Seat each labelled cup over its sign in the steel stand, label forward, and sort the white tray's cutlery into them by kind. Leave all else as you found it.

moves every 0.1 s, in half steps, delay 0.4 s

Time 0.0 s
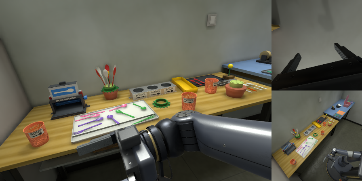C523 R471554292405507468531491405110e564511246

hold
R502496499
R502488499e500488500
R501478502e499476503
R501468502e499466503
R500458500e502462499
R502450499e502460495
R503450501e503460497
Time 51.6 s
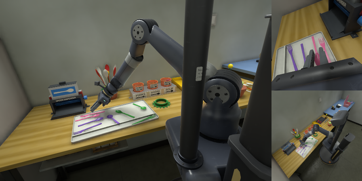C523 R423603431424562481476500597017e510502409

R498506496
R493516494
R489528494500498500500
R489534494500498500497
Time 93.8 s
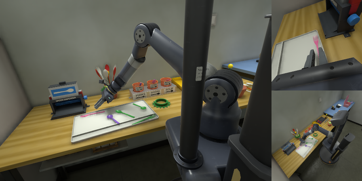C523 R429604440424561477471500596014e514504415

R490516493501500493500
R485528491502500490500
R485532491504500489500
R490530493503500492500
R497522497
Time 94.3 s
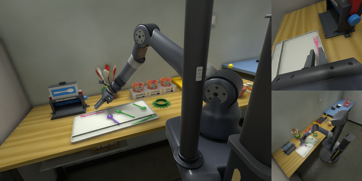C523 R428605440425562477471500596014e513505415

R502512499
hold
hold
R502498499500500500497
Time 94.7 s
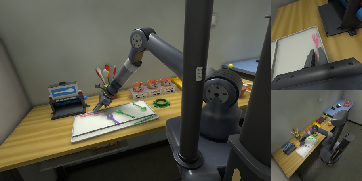C523 R425612439429568478471500596014e510509415

R502498499500500500496
hold
R502498499500500500497
hold
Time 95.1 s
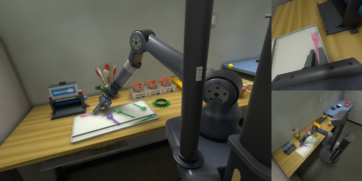C523 R425613439429568478471500596012e509510415

hold
hold
hold
R502498499500500500496
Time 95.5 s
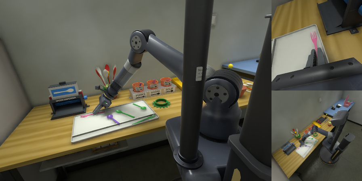C523 R425613439430568478471500596007e509510415

hold
R502496499
R502486499502500499508
R507470501503502497500
R523452507501512493500
R538438516503522488500
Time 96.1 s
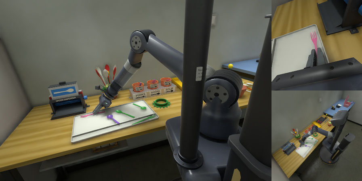C523 R425613439430568478471501596007e509510415

R551438521502530486500
R558444522502534486500
R563450522501534484500
R563452522500534485500
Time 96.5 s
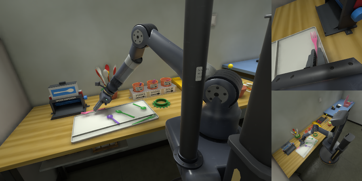C523 R429604441432572486479500598007e514500411

R563454522498536486500
R563456522498536486500
R563458522498536486500
R565460521496536486500
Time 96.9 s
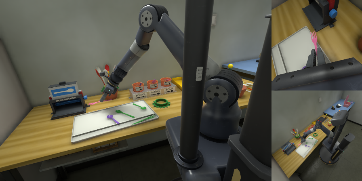C523 R442592446439579503505500600007e523486405

R565458521494536487500
R565460521494536487500
R566460520494538487500
R566464518492536488500
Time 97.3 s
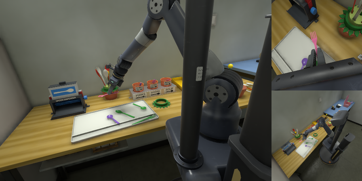C523 R456583451450585517532500595007e532477398

R565464521490536487500
R565464523490536487500
R563468522489536490500
R561468523489536490500
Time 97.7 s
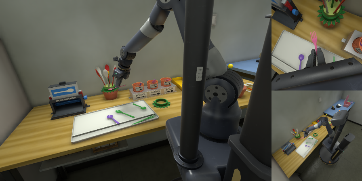C523 R470575455464590524556500583007e540471394

R562470525486534489500
R561474527486534489500
R556480532485534491500
R553484535482534490500
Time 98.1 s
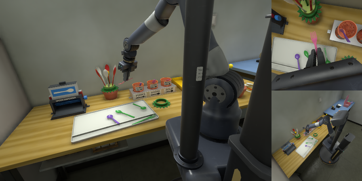C523 R483568461479595525576500565007e545469392

R550492541481532491500
R543502546479528492500
R530518552477522493500
R517530556479514492500
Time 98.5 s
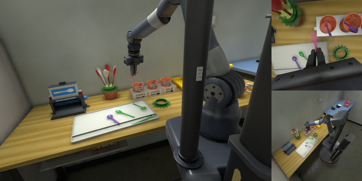C523 R496563468492598517590500543007e546470396

R505530544484508494500
R499522527490502498500
R499510512496500500500
hold
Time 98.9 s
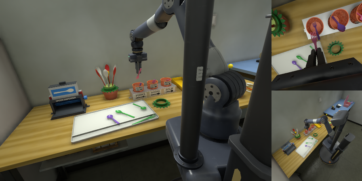C523 R502566479500600501596500526007e543478410

hold
hold
R501506502497500499500
R501514506492500497500
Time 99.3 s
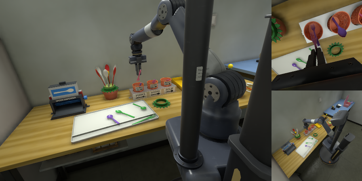C523 R502570483501600496597500525007e541483416

R500530513485500496500
R496542520478500495500
R494552525473500495500
R494552525473500495500
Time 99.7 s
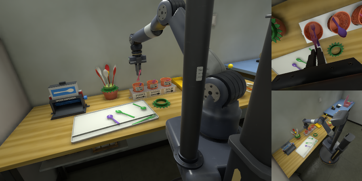C523 R502571484502600493597500525007e540486418

R498546519478500495500
R500538513485500496500
R500532509489500496500
R499532507490500498500
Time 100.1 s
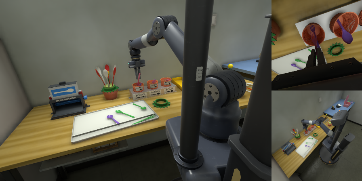C523 R500582489506597475597500525007e535504431

R501528506
R502522504497500499510
R500510500
hold
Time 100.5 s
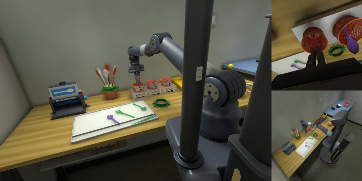C523 R499590492509593465597500525007e532519438

hold
R502496499
R502486499503500501500
R502470499505500502500
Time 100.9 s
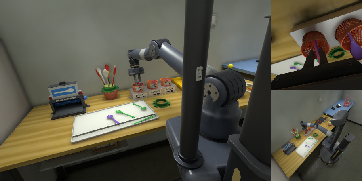C523 R499593492510593464597500525017e532523439

R500444496510500502500
R496426491516500501500
R490428474522500501500
R485444456529498500500
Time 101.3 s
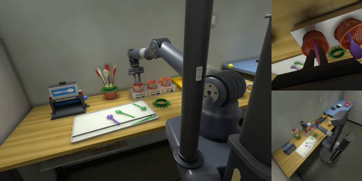C523 R499590492509593465597500525017e532520438

R481468438530496499500
R476488428531496501500
R472502420533492505500
R470508415534488507500
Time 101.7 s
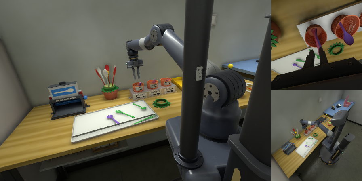C523 R497576487509598481597496525017e533499427

R470514415536488506500
R470518415535488504500
R471520417536488501500
R471524417538488500500
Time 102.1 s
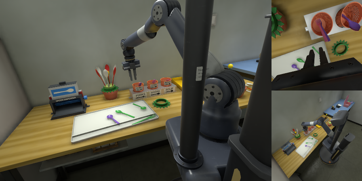C523 R491576471506600507595492530017e535481407

R472528418536488501500
R472530420534488502500
R471532423535486504500
R470536424535484508500
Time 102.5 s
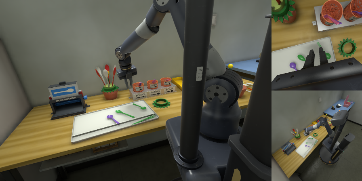C523 R484581453503594535592484535017e534473392

R469538428530482513500
R471538432525482517500
R479530448517484519500
R484524459510486517500
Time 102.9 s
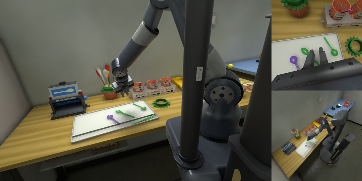C523 R477588436495581558588477540017e527473381

R485520467507488515500
R484522465505488515500
R480526456501486522500
R478530446496482526500
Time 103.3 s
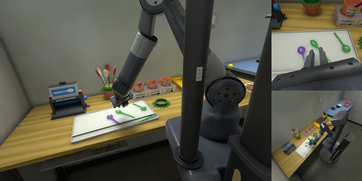C523 R472595424478571567585481548017e520477375

R483524457492486521500
R490514474492492512500
R495506489496496506500
hold
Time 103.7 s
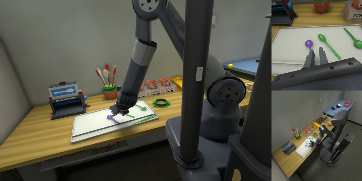C523 R467601414460565564581493558017e513481372

hold
hold
R503498501
hold
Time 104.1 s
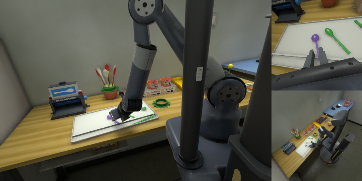C523 R465603410454565560579500561017e512483372

R498506505
R496516511
R493526514
R491532515
R495530509
R499522503500498500500
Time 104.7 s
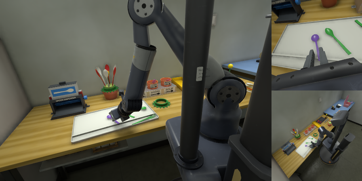C523 R465605412454565560579500561017e510484373

R503512501
hold
hold
R502498499500500500497
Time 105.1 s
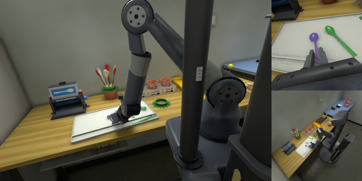C523 R463611414454565560579500561017e505490375

R502498499500500500496
hold
R500498500500500500497
hold
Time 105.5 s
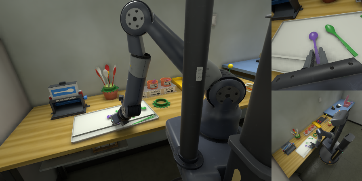C523 R463612414453565560579500562015e505490375

R503500501500500500497
R503500501
hold
hold
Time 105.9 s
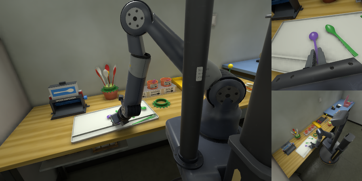C523 R463611414453565560579500562010e505490375

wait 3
R502498499
R503488501
R506472504498502496500
R525456517501504488500
R547444531507508481500
R566442544509512476500
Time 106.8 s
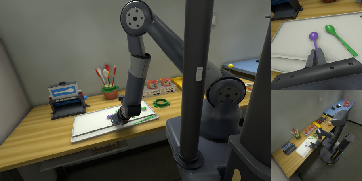C523 R463611414453565560579500562009e506489375

R580446554509514472500
R586450558506516471500
R591452560503518472500
R593454559499520474500
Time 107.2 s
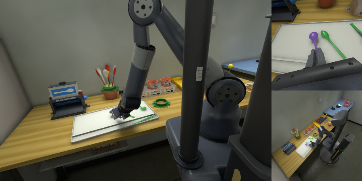C523 R470601419463568564581489558009e517479376

R593456559496522473500
R590458558492524477500
R591458560487526482500
R591462555484524483500
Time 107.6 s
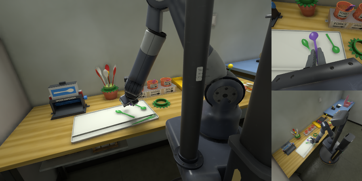C523 R489591431486571569583471547009e531471379

R588462554481524487500
R589462556478524495500
R587464555478522499500
R585466556477520502500
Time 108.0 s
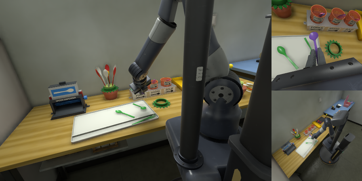C523 R509582443509577563585461535009e544466381

R581468558477518506500
R578470561476514511500
R578470565476512515500
R575474567480508518500
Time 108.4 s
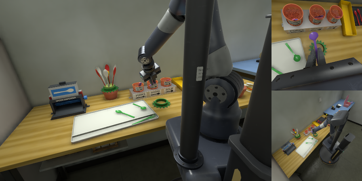C523 R528574455522586546589463526009e555464383

R570476571483504521500
R561484576483500521500
R553492583483498521500
R535506581485496516500
